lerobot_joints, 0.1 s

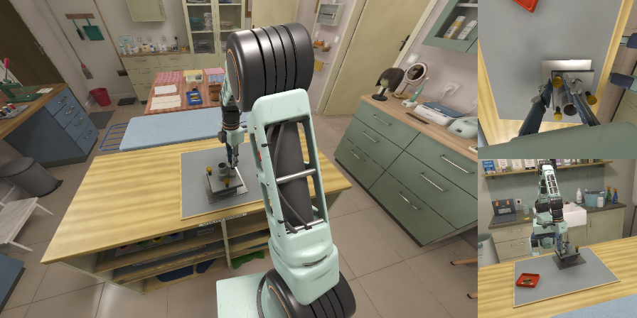R joints -16 29 -11 97 7 54 67, 535 69 125, 0 0 -100, -90 -43 0, 29. Torso joints 369. Base. Camera 1 122 649, 71 -11 -69, -16 -99 0
{"j1.pos": -16.4, "j2.pos": 29.4, "j3.pos": -11.4, "j4.pos": 96.8, "j5.pos": 7.0, "j6.pos": 54.3, "j7.pos": 67.0, "grip.pos": 21, "t1.pos": 368.7, "forward.pos": 0.0, "left.pos": 0.0, "turn_left.pos": 0.0}

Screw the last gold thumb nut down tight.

{"j1.pos": -15.9, "j2.pos": 29.5, "j3.pos": -10.8, "j4.pos": 96.5, "j5.pos": 6.7, "j6.pos": 54.3, "j7.pos": 64.8, "grip.pos": 28, "t1.pos": 368.7, "forward.pos": 0.0, "left.pos": 0.0, "turn_left.pos": 0.0}
